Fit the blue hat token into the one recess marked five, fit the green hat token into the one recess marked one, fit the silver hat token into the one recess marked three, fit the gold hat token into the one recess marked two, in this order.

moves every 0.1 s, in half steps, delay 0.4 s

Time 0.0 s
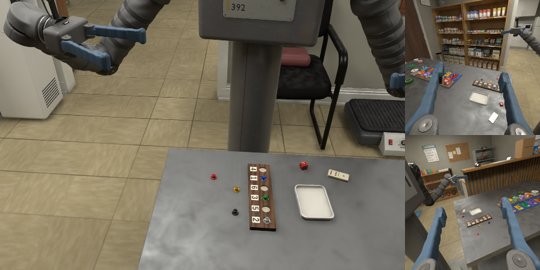C536 R462571423592507462462500407124e422616512 L600581394406507467469520593124e647622484

hold
R512506497502500506500
R534516492503500514489
R561532486508498524500
R587548480510498533481
R601562477513498541500e476480467
R609568477513498545478e473476454
R609572475513500547500e474474438
R609574477515498547478e475470421
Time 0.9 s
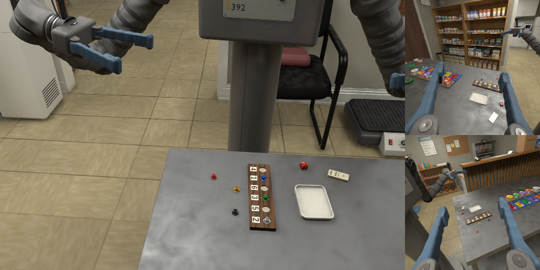C536 R468574422592515463463500407108e421616511 L600581394406507467469520593124e647622484

R607576477515498547500e482470405
R605578477515498547478e493470388
R603580477513498547500e506472375
R601582477513498547474e523472362
R601584477515498547500e539472355
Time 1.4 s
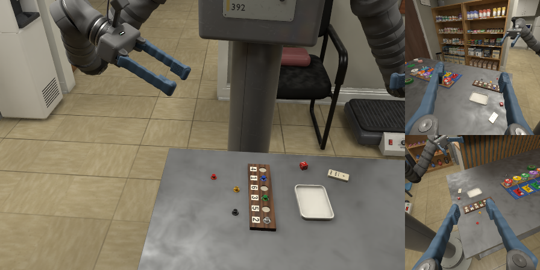C536 R490588417583546468465498406057e416611501 L600581394406507467469520593124e647622484

R599586478515498547500e555470352
R597588478515496547500e565464352
R595588480515496547500e567446351
R591592480515496547500e569426353
R585596483515496547500e575412357
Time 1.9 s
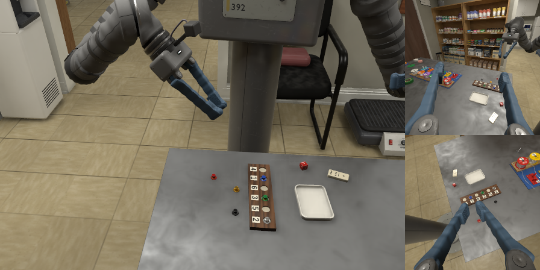C536 R511604412564573476468497405015e418606476 L600581394406507467469520593124e647622484

R573598483515496545500e580412373
R561598486513496543500e585420390
R543586489512496535500e577432417
R526570492510496527500e558446440
R512546495507498518500e536464466
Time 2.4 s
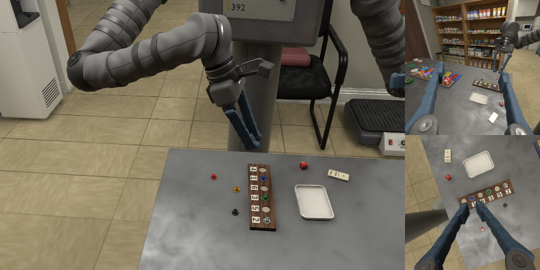C536 R530623408538592488472499404015e431595447 L600581394406507467469520593124e647622484

R504526498e517480483
R502510500
hold
hold
R500502500
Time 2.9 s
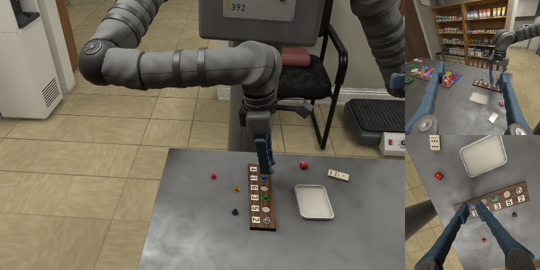C536 R537638406517598496475500403015e445581430 L600581394406507467469520593124e647622484

R502518502
R502534502498500500500
R504538504
R502530502
R502520500
R500512500
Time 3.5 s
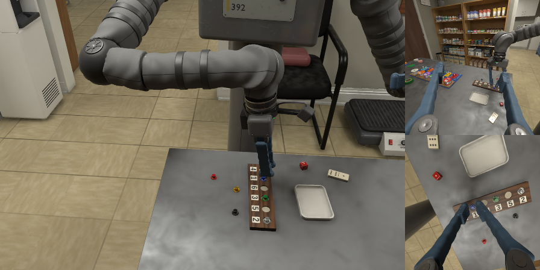C536 R538640406517598496475500403015e446581429 L600581394406507467469520593124e647622484

hold
hold
hold
R500500500500500500492
hold
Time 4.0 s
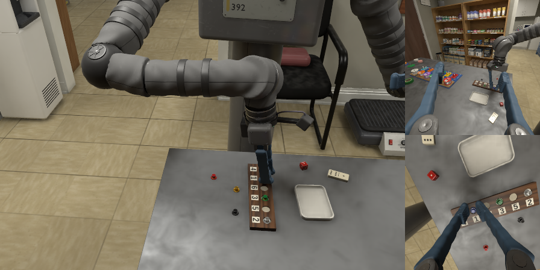C536 R538645407517598495475500403015e446584430 L600581394406507467469520593124e647622484

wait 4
R500496500
R500486500
R500476496
R499470490
R498470474
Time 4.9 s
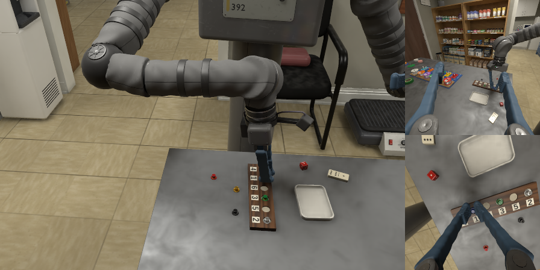C536 R538645407517598495475500403007e446584430 L600581394406507467469520593124e647622484

R497472448
R493480420
R494490400e521484485
R491502398
R492512410
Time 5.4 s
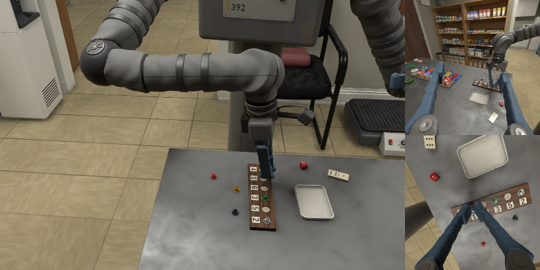C536 R538641404517598495475499403007e446581429 L600581394406507467469520593124e647622484

R494514434
R498510462
hold
hold
R500500498
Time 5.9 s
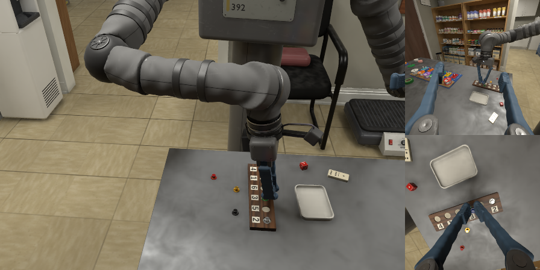C536 R536640386517599496475500403007e450578426 L600581394406507467469520593124e647622484

hold
R500502500
R500510500
R500520500
R500524500
R500520500
R500514500
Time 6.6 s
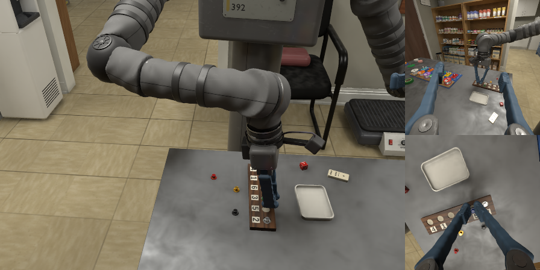C536 R536641383517598495475500403007e452577425 L600581394406507467469520593124e647622484

R500510498
hold
hold
hold
hold
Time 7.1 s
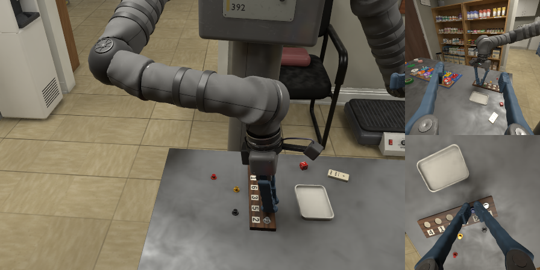C536 R536645383517598495475500403007e452579426 L600581394406507467469520593124e647622484

R500500502502500500508
hold
hold
hold
hold
hold
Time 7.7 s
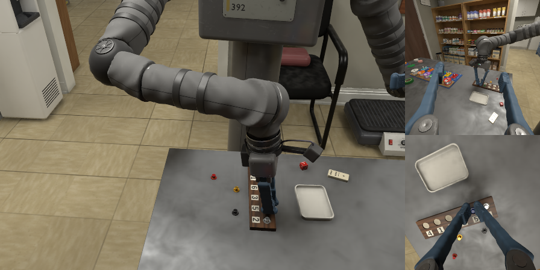C536 R536645383517598496475500403007e452580426 L600581394406507467469520593124e647622484

R500490500
R500480500
R500472506
R501472516
R502482536
R503494550
R501502544500500500500
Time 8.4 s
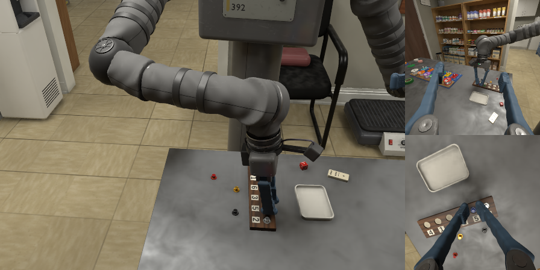C536 R536644383517598496475500403015e452579426 L600581394406507467469520593124e647622484

hold
hold
hold
hold
hold
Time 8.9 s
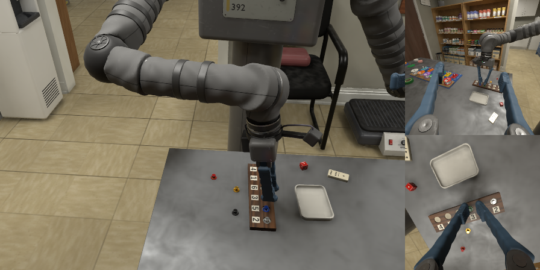C536 R537641389517598496475500403015e450578426 L600581394406507467469520593124e647622484

R502510500
R502520502
R502524502
R500522500
R500516500
hold
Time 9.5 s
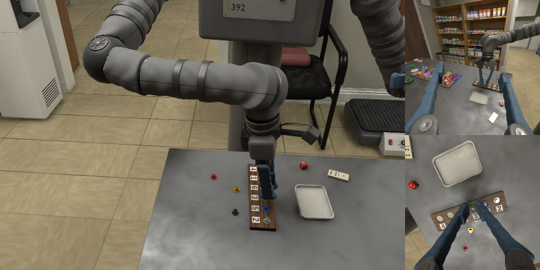C536 R537642390517598496475500403015e449578427 L600581394406507467469520593124e647622484

R500506500
Re500510504
hold
hold
hold
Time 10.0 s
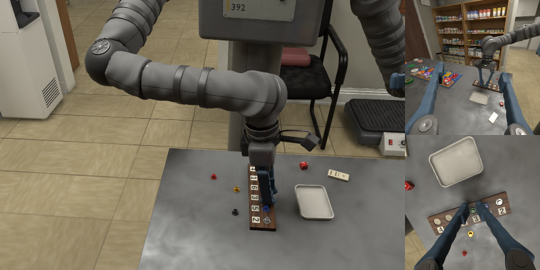C536 R537645391517598496475500403015e450580428 L600581394406507467469520593124e647622484

hold
R500502500500500500492
hold
hold
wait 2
R500500500
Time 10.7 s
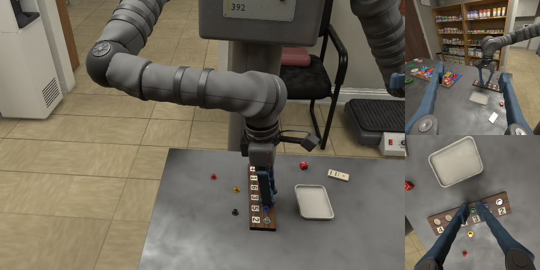C536 R537645391517598496475500403015e450582428 L600581394406507467469520593124e647622484

R500494500
R500486500
R500476504
R501468510
R502470530
R504476558
R507488578
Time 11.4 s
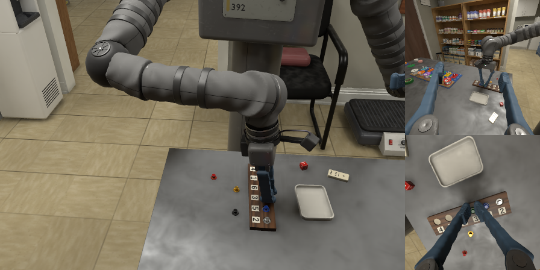C536 R537645391517598496475500403007e450581428 L600581394406507467469520593124e647622484

R507502582
R504508566
R503508542
hold
hold
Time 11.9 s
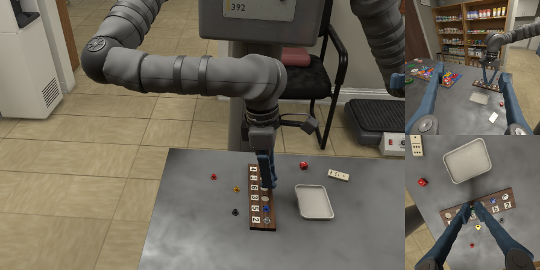C536 R537640398517598495475500403007e447579428 L600581394406507467469520593124e647622484

hold
hold
R500510500
R500520500
R500526500
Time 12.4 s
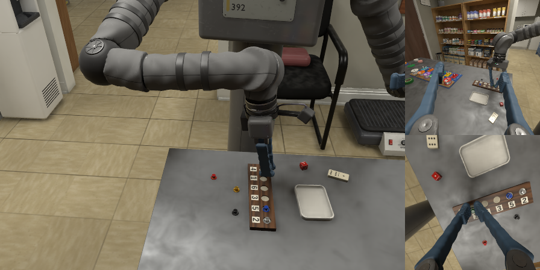C536 R538641407517598496475500403007e446581429 L600581394406507467469520593124e647622484

R500522500
R500516500
R500510498
R500506498
hold
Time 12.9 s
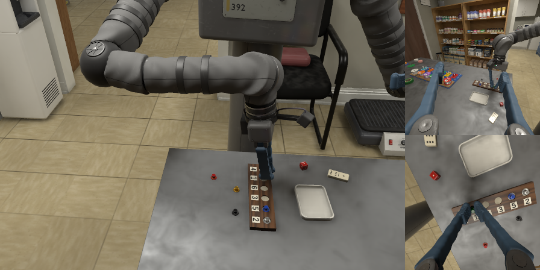C536 R538644407517598496475500403007e446582430 L600581394406507467469520593124e647622484

hold
hold
R500500500500500500507
hold
hold
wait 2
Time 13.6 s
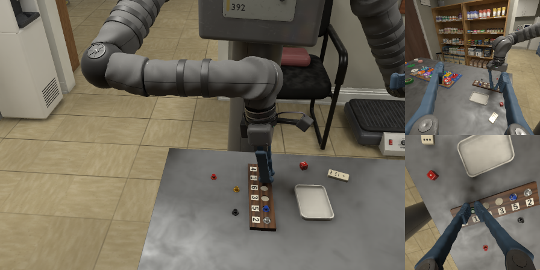C536 R538645406517598496475500403007e446583430 L600581394406507467469520593124e647622484

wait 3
R500490500
R500480500e500496498
R500472494
R499470486
R498472462
R496474436
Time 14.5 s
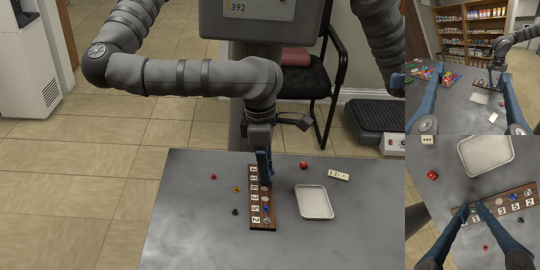C536 R538645407517598496475500403015e446583430 L600581394406507467469520593124e647622484

R494480412
R494488400
R491498392
R491508392
R492516404e531498488
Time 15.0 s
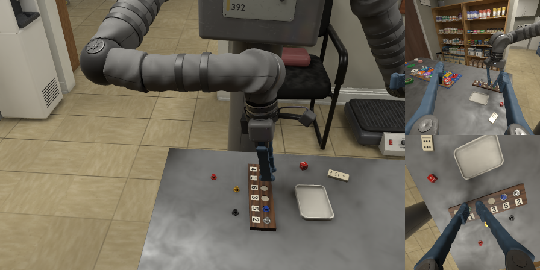C536 R538640402517599496475500403015e447580428 L600581394406507467469520593124e647622484

R493518422
R497514452
hold
hold
hold
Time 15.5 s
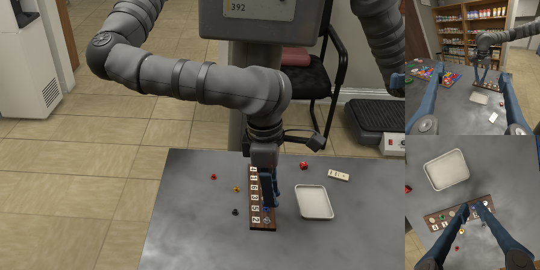C536 R536639381517599497475501403015e453576424 L600581394406507467469520593124e647622484

hold
R498510500
R498520498
R498524498
R500522500
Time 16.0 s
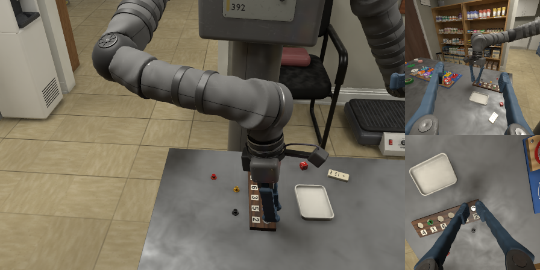C536 R536641375517598496475500403015e455576424 L600581394406507467469520593124e647622484

R502516500
hold
R500506500
hold
hold
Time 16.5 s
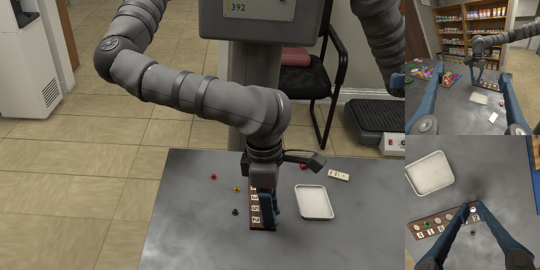C536 R535645375517598496475500403015e455578424 L600581394406507467469520593124e647622484

R500502500500500500493
hold
hold
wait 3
R500498500
R500490500
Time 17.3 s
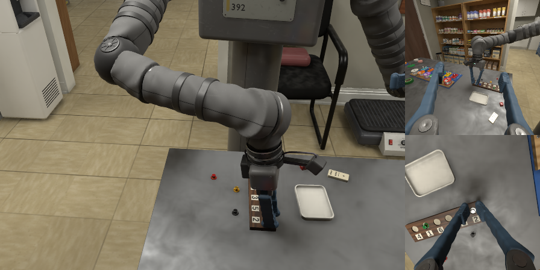C536 R535646375517598496475500403011e456578425 L600581394406507467469520593124e647622484

R500480502
R500472506
R501468518
R503474544
R506482570
R507496582e471516516
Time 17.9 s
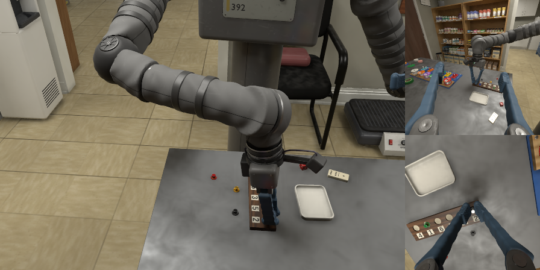C536 R535644375517598496475500403008e455578424 L600581394406507467469520593124e647622484

R507506576
R505508552
R502506528
hold
hold
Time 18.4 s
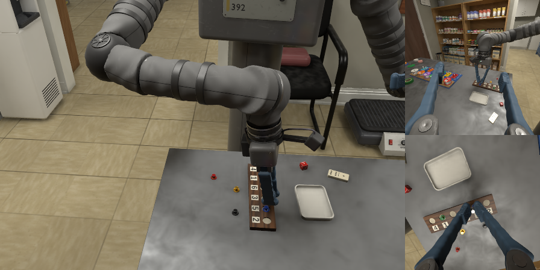C536 R536640385517598495475500403008e451577425 L600581394406507467469520593124e647622484

hold
hold
R500510500
R500520500
R500524500
R500522500
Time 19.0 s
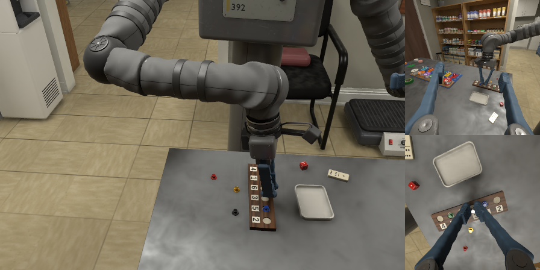C536 R537641390517598496475500403008e449579427 L600581394406507467469520593124e647622484

R500516500
R500512500
hold
hold
hold
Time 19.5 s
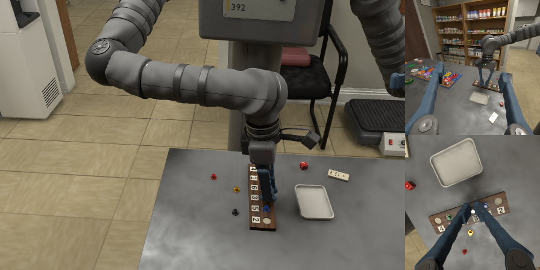C536 R537644390517598496475500403008e450580427 L600581394406507467469520593124e647622484

hold
R500500500500500500507
hold
hold
hold
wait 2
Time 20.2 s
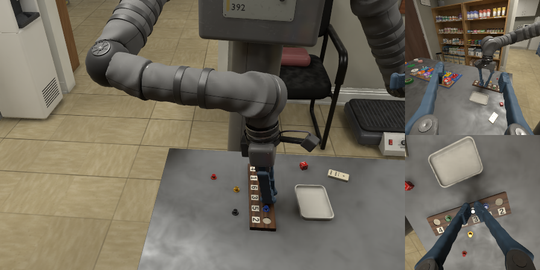C536 R537645390517598496475500403008e450581428 L600581394406507467469520593124e647622484

R500490500
R500480500
R496472502
R488474507500498502500
R473480516500492506500
R456488525501486510500
R438500534503480514500
